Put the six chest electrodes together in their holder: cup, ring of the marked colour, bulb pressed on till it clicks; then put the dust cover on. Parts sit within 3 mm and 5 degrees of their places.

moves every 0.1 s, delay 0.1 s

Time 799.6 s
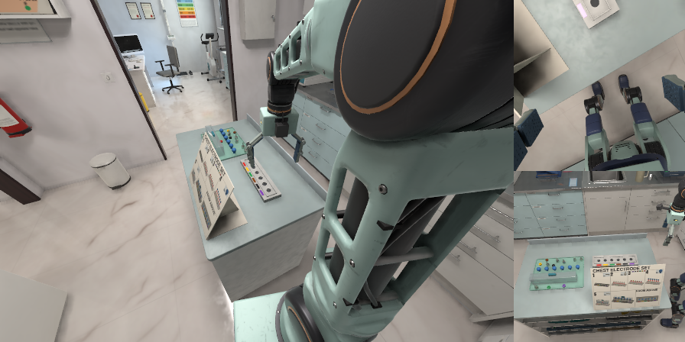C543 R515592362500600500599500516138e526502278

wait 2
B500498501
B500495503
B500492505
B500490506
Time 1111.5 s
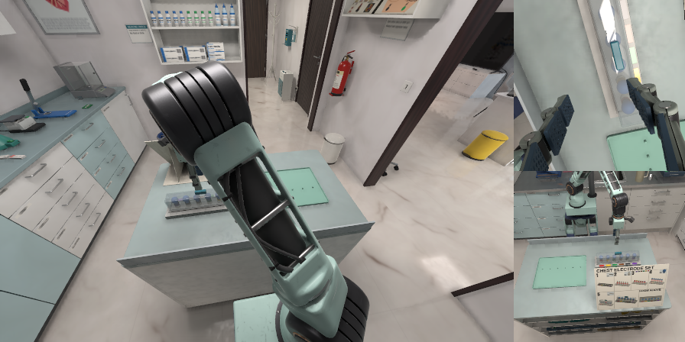C543 R442619370501600500484500599070e485522299

done
